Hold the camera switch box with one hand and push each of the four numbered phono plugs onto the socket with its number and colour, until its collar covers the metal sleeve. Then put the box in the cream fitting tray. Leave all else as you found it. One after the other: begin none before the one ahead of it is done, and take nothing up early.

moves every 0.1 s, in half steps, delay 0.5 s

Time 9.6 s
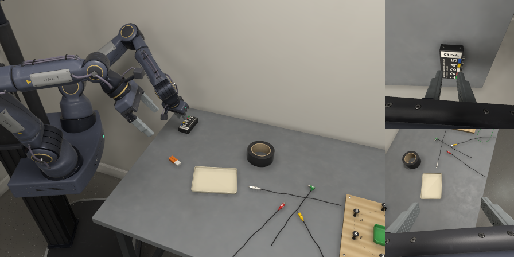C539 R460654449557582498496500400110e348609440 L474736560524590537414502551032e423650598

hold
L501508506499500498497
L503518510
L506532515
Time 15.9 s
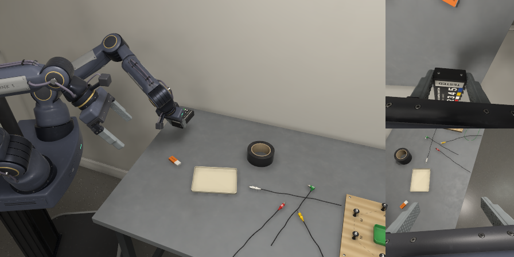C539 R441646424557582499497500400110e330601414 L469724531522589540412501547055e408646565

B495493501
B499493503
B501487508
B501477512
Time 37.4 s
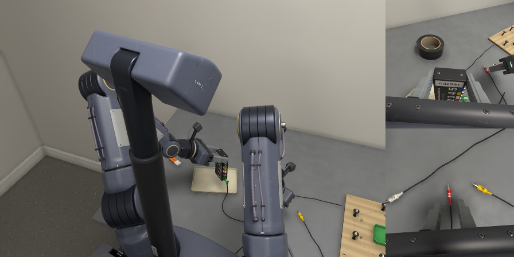C539 R564745441529591529571500429027e529621397 L515715473580552529540490409055e427618446

R513540511
R511534508 L500498496502500499500
R507520505501498502500
R505510502
R502502499500500500500
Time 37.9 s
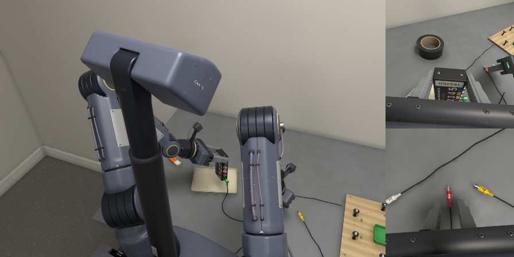C539 R565748442529591528571499429027e529623399 L515715473580553529540490409055e427618446

hold
R499498498500500500478
hold
hold
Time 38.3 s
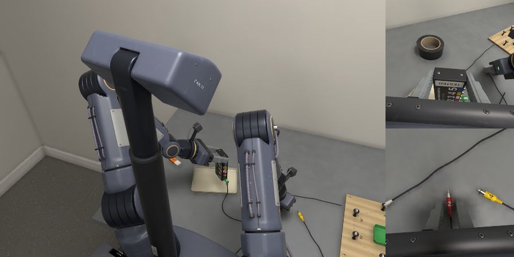C539 R567755444529591529571500430022e528630405 L514715473580552529540491409055e427618446

hold
L499498498
hold
hold
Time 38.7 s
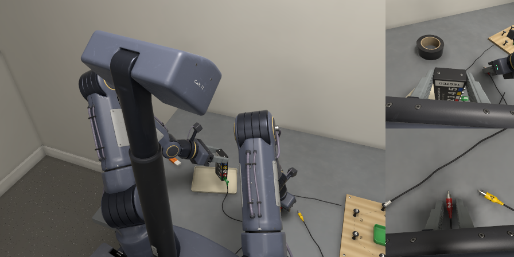C539 R568756444529592528571500430022e529631405 L515715472580552529540491409055e427618446

hold
R494478501
R485454506499496503500
R467432511495484507500
R450416516491468514500
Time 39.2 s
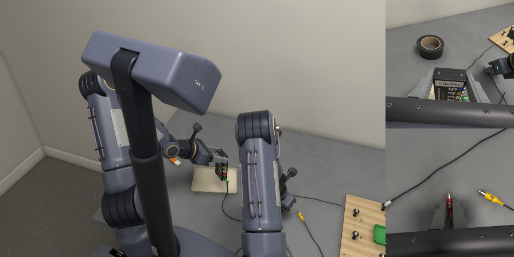C539 R568756444529592528571500430010e529630405 L514715473580552529540491409055e427618446

R438412520492454518500
R431418519494442522500
R427428517495436521500
R423432514497432520500
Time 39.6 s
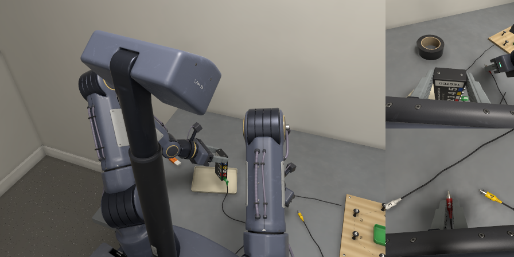C539 R565749445527592528573500432010e533626401 L514715473580552529540491409055e427618446

R420442512499436523500
R416450509497438529500
R410468506500444534500
R406486503503450535500
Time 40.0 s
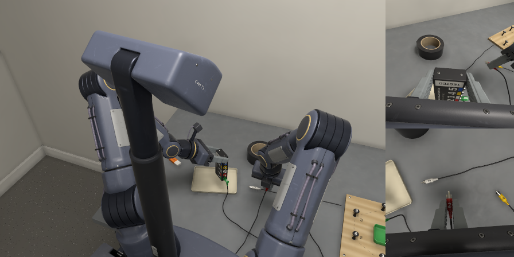C539 R551732450504596528592507462010e560618383 L515715473580552529540491409055e427618446

R426524501505460529500
R455558501504474520500
R476560506503488510500
R487540509
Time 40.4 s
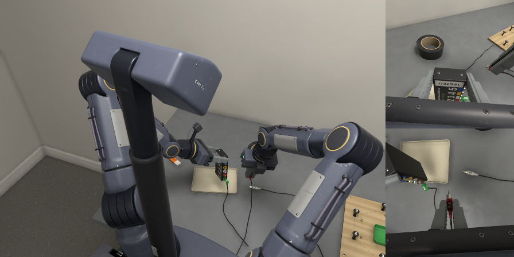C539 R534720452475594522597524507010e575623377 L514715473580552529540491409055e427618446

R494520506
hold
hold
hold
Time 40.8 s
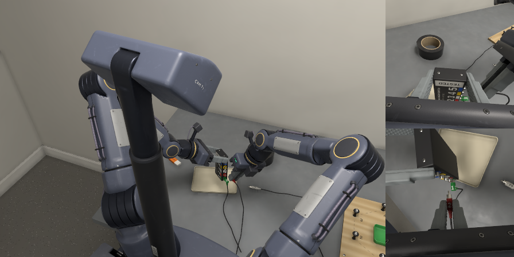C539 R521725453454588515586540531010e583637384 L514715473580552529540491409055e427618446

R498498501500498500500
R496496505
R496496505500498500500
R496498505
R497500506
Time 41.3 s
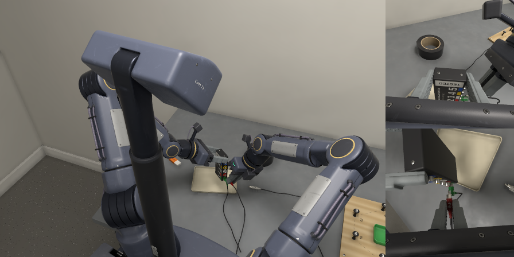C539 R520731454453587515586540532010e583641387 L515715473580552529540491409055e427618446

R497500506
R497500506
R495500507 L501496497499500498500
R494500510503500501500 L503496494496500497500
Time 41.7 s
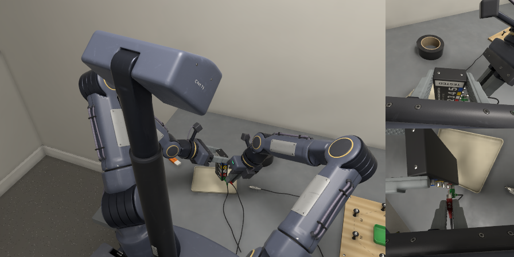C539 R519730456453587514585540533010e582642388 L514715473580552529540491409055e427618446

R492500511504502503500 L503496489493502495500
R493500513 L507496483490504494500
R492500515505504504500 L509496479487504493500
R492498515500504516500 L509498479488504495500
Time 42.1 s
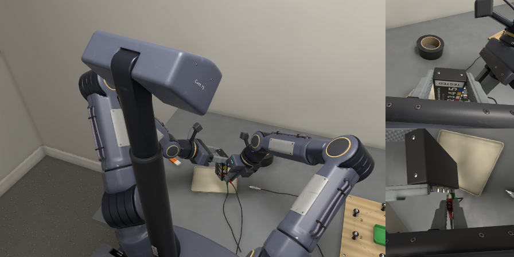C539 R518731458453587514585541533010e581643389 L514715473580552529540491409055e427618446

R494498515495506528500 L511498478488506495500
R496498514491506534500 L511500478
R495496512491506530500
R497494511501504506500
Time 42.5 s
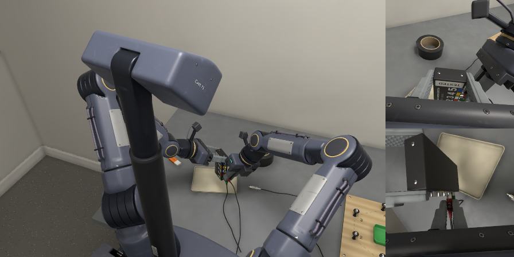C539 R517731459452587515585541533010e581644391 L514715473581552528539488409055e426618447

R496494509513500482500
R496494509518498470500e470450507
R496496509517500473500
R497496511507502496500
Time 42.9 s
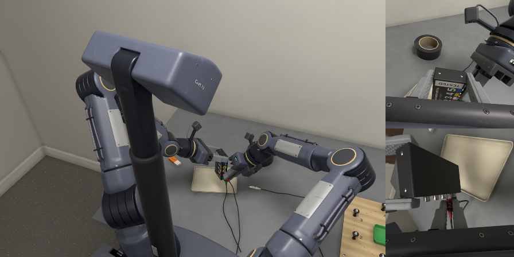C539 R517731460437577510576559527010e586653391 L515714472582551526538486409056e424619447

R497494511497504520500
R497494511490506533500
R498494508490506533500 L508502482492502498500
R499494503494504522500 L503502485497500499500
